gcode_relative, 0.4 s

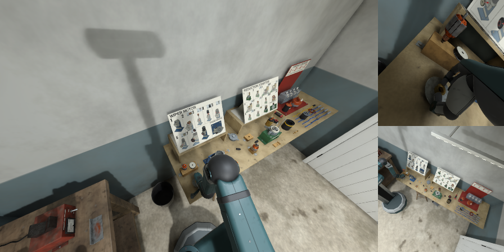R 159 458 3, 0 0 -100, 24 97 0, 10, tips 18 29 107, 18 64 108, 6 44 66. Base. Head 62 50. Camera -24 242 961, 30 57 -77, 88 -47 0

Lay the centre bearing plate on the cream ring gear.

G91 G1 X-0.2 Y-0.3 Z41.4 A0.0 B0.0 C0.0 S6.3
M100 (middle) 0.0 0.0 1.1
